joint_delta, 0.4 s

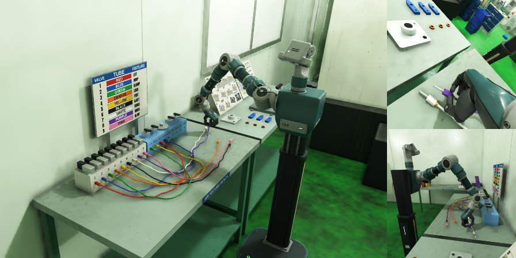R joints 50 128 -131 83 -44 57 -9, -172 -588 43, -2 -20 -98, -37 91 -18, 3, tips 18 32 108, 19 56 109, 7 44 69, -10 41 61, -22 40 55. Torso joints 747. Base. Camera 1696 376 979, -79 -46 -42, -52 85 4

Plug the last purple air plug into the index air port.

R366495718639357496551497t500509494i502488494m500500499r500500499l500500499 T501 B500500500
